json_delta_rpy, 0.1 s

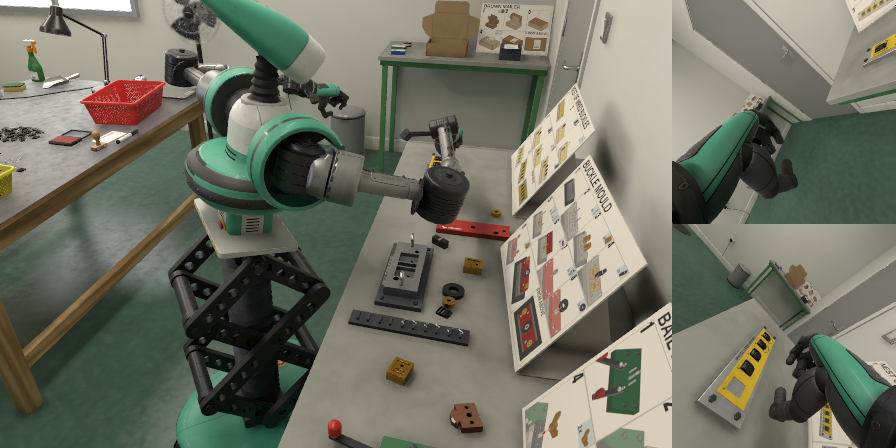R 604 50 95, 32 14 -94, 51 81 30, 23, tips 16 21 106, 17 73 108, 7 44 74, -10 40 66, -21 39 59. L 442 468 128, 37 24 -90, -92 -4 -39, 14, tips 17 -27 106, 17 -67 108, 6 -44 74, -10 -40 66, -21 -39 60. Base. Camera -275 -1135 731, 35 79 -51, 91 -41 -1

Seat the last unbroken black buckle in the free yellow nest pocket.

{"right": {"position": {"x": -3.3, "y": -22.1, "z": 5.5}, "rotation": {"roll": -0.6, "pitch": -3.5, "yaw": 1.4}}}
